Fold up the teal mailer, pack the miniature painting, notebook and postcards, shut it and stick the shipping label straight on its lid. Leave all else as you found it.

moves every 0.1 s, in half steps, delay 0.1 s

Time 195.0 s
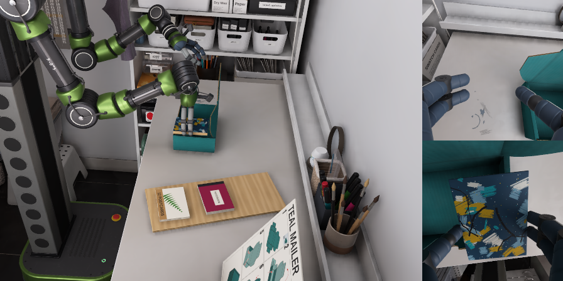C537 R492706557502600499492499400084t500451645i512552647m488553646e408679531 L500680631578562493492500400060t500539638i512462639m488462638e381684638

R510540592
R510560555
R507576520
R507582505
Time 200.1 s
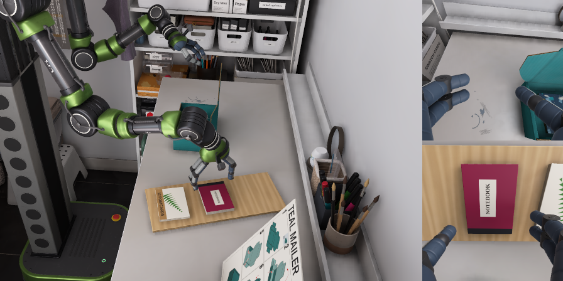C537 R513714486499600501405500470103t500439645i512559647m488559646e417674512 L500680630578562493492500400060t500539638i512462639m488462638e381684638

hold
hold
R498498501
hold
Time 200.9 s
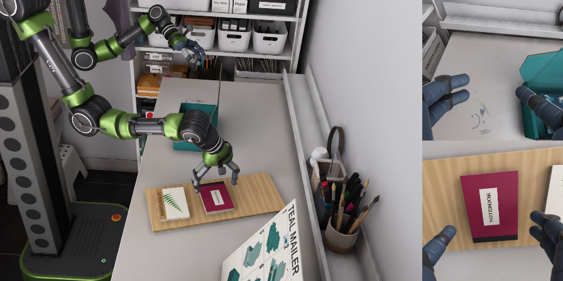C537 R515717485500600500403500475103t500439645i512559647m488559646e418674512 L500680630578562493492500400060t500539638i512462639m488462638e381684638

R497544500
R498522501
hold
hold
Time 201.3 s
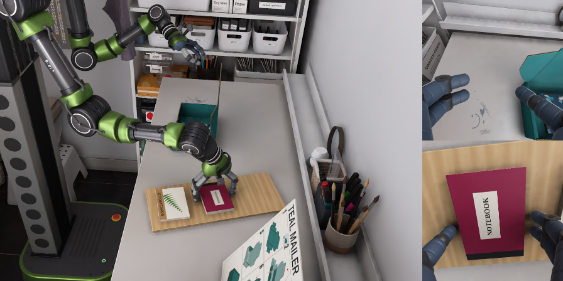C537 R514725485499600500403499476103t500439645i512560646m488560646e417674512 L500680631578562493492500400060t500539638i512462639m488462638e381684638

Rt500510500i500491500m500491500
Rt500513500i500487500m500487500
Rt500514501i500487501m500487501
Rt500506500i500491500m500492500
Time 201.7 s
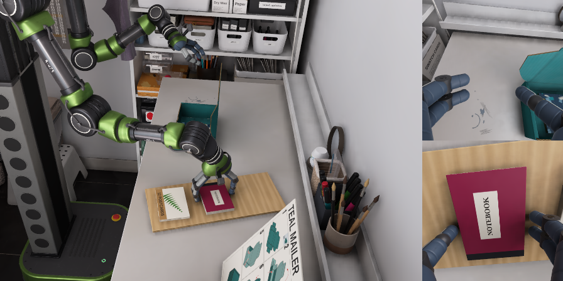C537 R514725485499600500403499476094t500445645i512556646m488556646e417674512 L500680631578562493492500400060t500539638i512462639m488462638e381684638

Rt500508501i500493501m500493501
Rt500515500i500489501m500488501
Rt500521499i500485500m500484500
Rt500519499
Rt500519499i500482500m500482500
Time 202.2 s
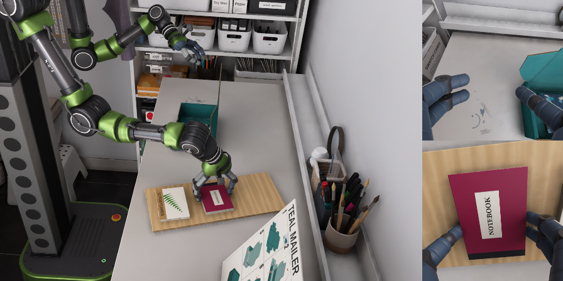C537 R514725485500600500403499476083t500451645i512552646m488552646e417674512 L500680631578562493492500400060t500539638i512462639m488462638e381684638

Rm500481500
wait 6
R497494500
R497472500
R497442500
R498410501
R497414503
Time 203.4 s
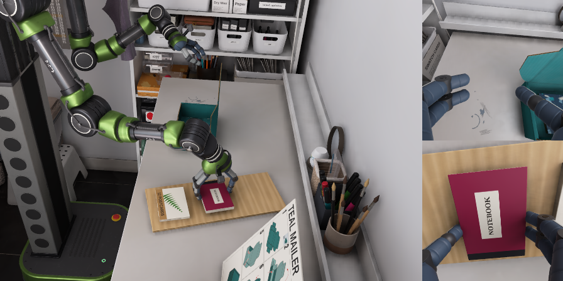C537 R514722485499600500403499476082t500451645i512550647m488550647e417674512 L500680630578562493492500400060t500539638i512462639m488462638e381684638

R497442503
R496476501500500500500
hold
hold
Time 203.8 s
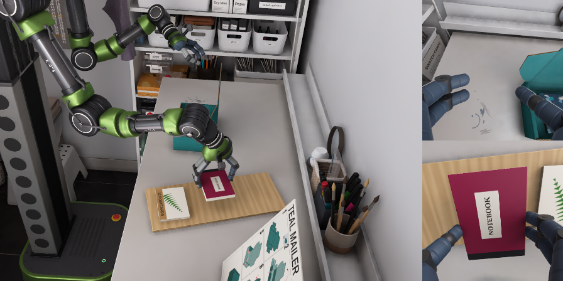C537 R514711485500600500403500476082t500451645i512550647m488550647e418673512 L500680631578562493492500400060t500539638i512462639m488462638e381684638

hold
R475494526495470494500
R451490550489440491500
R432486571486418486500
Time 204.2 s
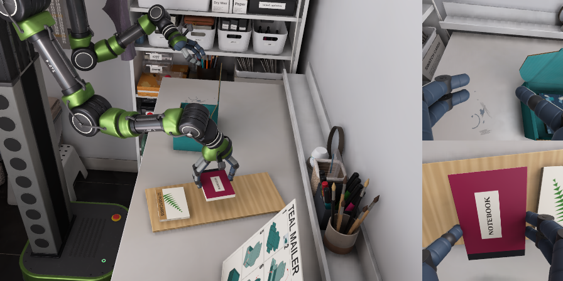C537 R514711486500600499404500472082t500451645i512550647m488550647e418674512 L500680630578562493492500400060t500539638i512462639m488462638e381684638

R427484575486412486500
R427486575486410486500
R429488574486410486500
R433488576486410486500
